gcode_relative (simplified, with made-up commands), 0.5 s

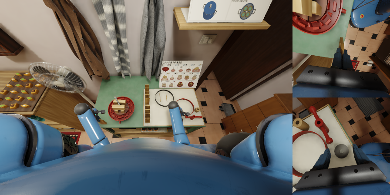R 361 -318 72, -19 -51 -84, -94 33 1, 70. L 319 380 176, 0 0 -100, -100 -2 0, 8. Base. Head 0 61. Camera 96 0 936, 49 0 -87, 0 -100 0

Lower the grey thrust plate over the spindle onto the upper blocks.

T1 G91 G1 X-0.9 Y-6.2 Z-8.3 A-0.9 B0.1 C-0.6 S70.1
T2 G91 G1 X0.0 Y0.0 Z0.0 A0.0 B0.0 C0.0 S0.0
